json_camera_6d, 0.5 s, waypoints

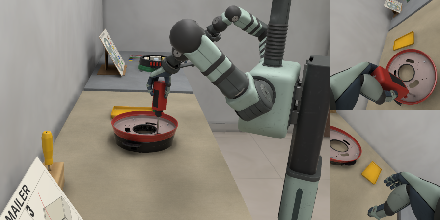R 136 -221 1661, -5 94 33, -99 -10 13, 70, tips 12 -2 104, 17 81 106, 3 81 105, -11 81 102. L -18 -60 1337, -5 94 34, 77 25 -58, 37, tips 13 -13 104, 18 -61 105, 3 -63 105, -11 -56 102. Base. Camera 611, 5 -94 -33
{"right": {"position": [0.136, -0.221, 1.661], "rotation": [-0.159, 0.321, -0.934, -0.986, -0.101, 0.134], "gripper": 0.070, "thumb": [0.012, -0.002, 0.104], "index": [0.017, 0.081, 0.106], "middle": [0.003, 0.081, 0.105], "ring": [-0.011, 0.081, 0.102]}, "left": {"position": [-0.018, -0.060, 1.337], "rotation": [0.634, -0.228, 0.739, 0.772, 0.254, -0.583], "gripper": 0.037, "thumb": [0.013, -0.013, 0.104], "index": [0.018, -0.061, 0.105], "middle": [0.003, -0.063, 0.105], "ring": [-0.011, -0.056, 0.102]}, "base": [0.000, 0.000, 0.000]}

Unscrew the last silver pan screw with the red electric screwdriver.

{"right": {"position": [0.136, -0.221, 1.661], "rotation": [-0.155, 0.320, -0.935, -0.987, -0.100, 0.129], "gripper": 0.070, "thumb": [0.013, -0.002, 0.104], "index": [0.017, 0.081, 0.105], "middle": [0.004, 0.082, 0.105], "ring": [-0.011, 0.081, 0.102]}, "left": {"position": [-0.022, -0.083, 1.324], "rotation": [0.627, -0.229, 0.745, 0.778, 0.243, -0.580], "gripper": 0.023, "thumb": [0.014, -0.043, 0.096], "index": [0.017, -0.045, 0.101], "middle": [0.003, -0.053, 0.102], "ring": [-0.010, -0.053, 0.101]}, "base": [0.000, 0.000, -0.001]}
